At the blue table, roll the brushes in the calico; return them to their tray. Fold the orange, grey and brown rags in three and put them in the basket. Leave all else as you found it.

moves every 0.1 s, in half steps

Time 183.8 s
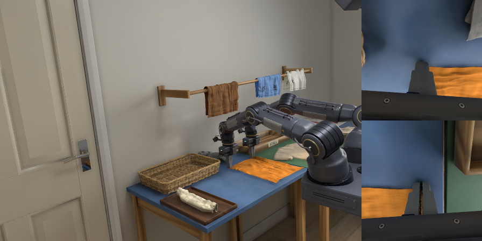C512 R592658697500600500577500564003e627570633 L553658665500600500577500564000e580571597

hold
L501502499
R501502499
R500502497 L504502498
hold
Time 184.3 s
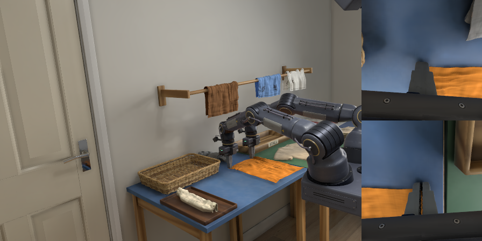C512 R592658697500600500577500564003e627570633 L554658665500600500577500564000e580571597

R498502496 L506502500
R497502494
R497502494 L507502501
R497502494
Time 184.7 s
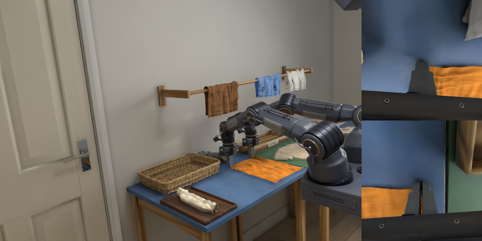C512 R592658697500600500577500564003e626570633 L554658666500600500577500564000e581571597

R497502494 L507502501
R497502494
R497502494 L506502500
R497502494 L504502501
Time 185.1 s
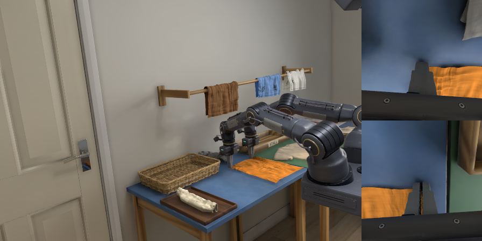C512 R591658697500600500577500564003e626570632 L555658666500600500577500564000e581572597

hold
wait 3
R501502496500500500497 L503502497
hold
hold
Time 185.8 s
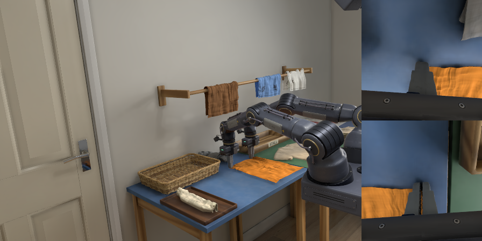C512 R591658696500600500577500564003e626570632 L555658666500600500577500564000e581572598

R500502497500500500506
hold
hold
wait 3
L504496498500500500536
